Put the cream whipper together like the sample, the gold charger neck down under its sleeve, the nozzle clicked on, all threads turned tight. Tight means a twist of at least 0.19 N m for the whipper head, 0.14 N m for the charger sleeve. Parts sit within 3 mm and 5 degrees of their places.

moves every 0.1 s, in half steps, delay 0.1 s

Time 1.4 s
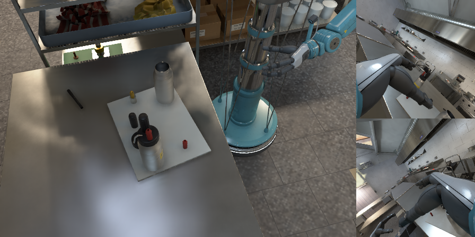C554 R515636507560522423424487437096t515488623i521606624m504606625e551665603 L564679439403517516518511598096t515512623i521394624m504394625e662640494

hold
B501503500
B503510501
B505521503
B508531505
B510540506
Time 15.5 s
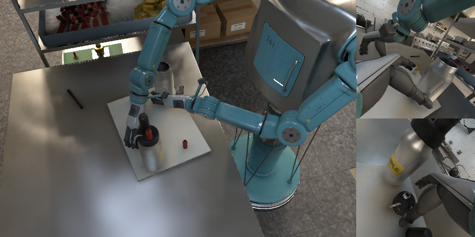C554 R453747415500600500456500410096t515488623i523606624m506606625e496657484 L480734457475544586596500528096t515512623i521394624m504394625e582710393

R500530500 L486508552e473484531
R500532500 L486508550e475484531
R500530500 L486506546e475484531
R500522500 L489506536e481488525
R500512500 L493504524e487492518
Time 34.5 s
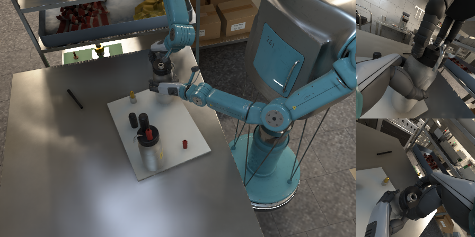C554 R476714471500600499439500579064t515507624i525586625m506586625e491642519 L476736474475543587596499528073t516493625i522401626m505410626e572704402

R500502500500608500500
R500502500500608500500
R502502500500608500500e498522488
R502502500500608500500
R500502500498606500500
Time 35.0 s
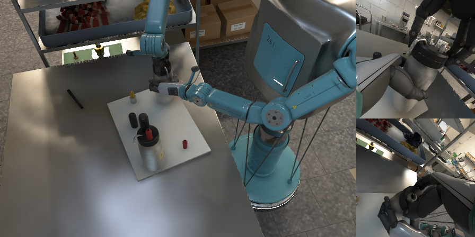C554 R476714471500600500535500594064t515507624i525586625m506586625e490641508 L476736474475543587596499528073t516493625i522401626m505410626e572704402

R500500500498606500500
R500500500500608500500
R500500498500608498500e504506552
R500500498498608500500
R500500500500608500500
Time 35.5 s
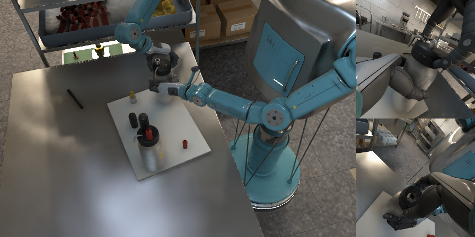C554 R476714471500600500598500520064t516507624i525586625m506586625e491645516 L476736474475543587596499528073t516493625i522401626m505410626e572704402

R500500500500606500500
R500500500500606500500t500526497
R500500500498604500500
R498500500498586500500
R498498498498564500500
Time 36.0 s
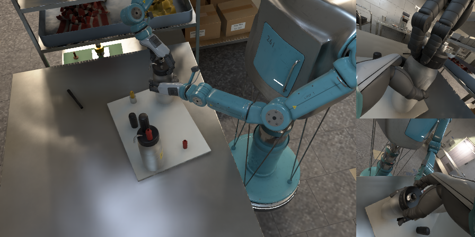C554 R476714471500600500570500429064t515507624i525586625m506586625e496645540 L476736474475543587596499528073t516493625i522401626m505410626e572704402

R498498498500536500500
hold
hold
hold
Rt500513500i499493500m500494500
Rt499500500i500499500m500499500
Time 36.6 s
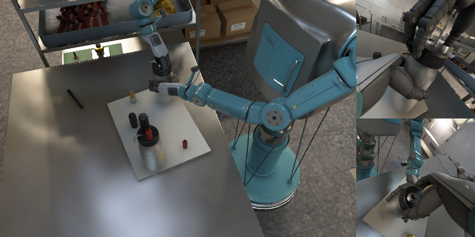C554 R476714471500600500546500411066t515506624i525586625m506586625e500645547 L476736473475543587596499528073t516493625i522401626m505410626e572704402

Rt500499500i500501500m500501500
Rt500499500i500502500m500502500
R500498500t500499500i500502500m500502500
Rt500498500i500503500m500503500
Rt500495500i500506500m500505500
R500498500i499505500
R500486500t500498500
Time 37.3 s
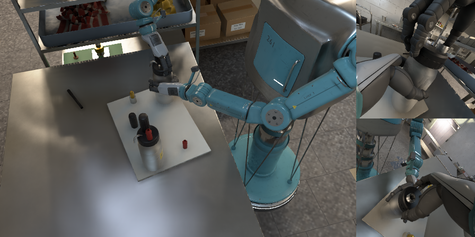C554 R476714471500600500546500411076t515501624i525592625m506591625e500645547 L476736474475543587596499528073t516493625i522401626m505410626e572704402

R500472500500498500500
R500462502500486498500t500501500
R500460502500468498500
R498476500500436500500
R498492500500408502500
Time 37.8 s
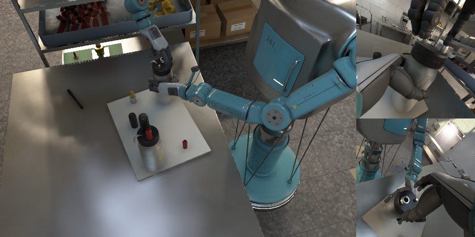C554 R476705471500600500561500421079t515500624i524594625m506593625e499643545 L476736474475543587596499528073t516493625i522401626m505410626e572704402

R500500500500394500500
R500502500502390500500
R500502500502388500500e479494407
R500502500502388500500
R500500500502390502500
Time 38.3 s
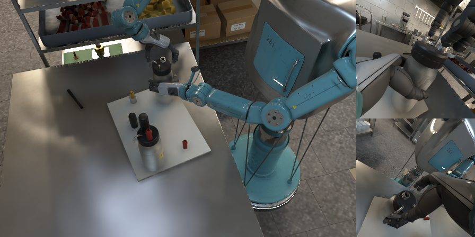C554 R476705471500600499600500508079t515500624i524594625m506593625e492643523 L476736474475543587596499528073t516493625i522401626m505410626e572704402

R500502500500390502500e498476446
R498500500500390502500e502454452
R498500502502390500500e505454466
R498500502502390500500
R498502502500390500500
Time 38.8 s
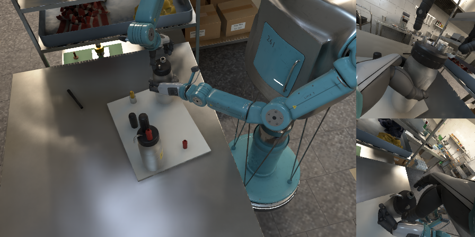C554 R476705471500600500544500590079t515500624i524594625m506593625e491635509 L476736474475543587596499528073t516493625i522401626m505410626e572704402

R500502500500392500500
R500500500500392500500e505474526
R498500500500392500500
R498500500500390500500
R500500500500390500500
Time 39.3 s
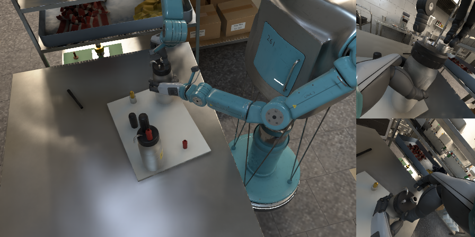C554 R476705471500600500446500584079t515500624i524594625m506593625e492629514 L476736474475543587596499528073t516493625i522401626m505410626e572703403

R500500500498392500500
R500500498498392500500e520516601
R498500500500390500500 Le502506500
R498500500500390500500e542538618
R500504500500396500500e546550608
